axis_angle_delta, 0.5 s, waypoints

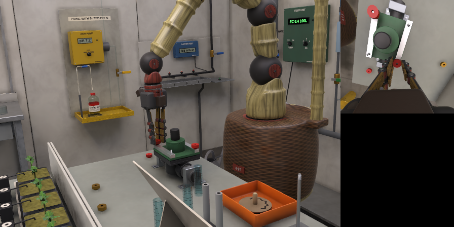R 482 -151 135, 0 1 -100, 99 13 0, 25. Camera 1183 867 513, -59 -78 -23, -79 61 -5

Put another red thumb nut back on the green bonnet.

position: -0.2 0.0 -0.1; rotation: -0.01 0.00 -1.00 70.5; gripper: 2.0
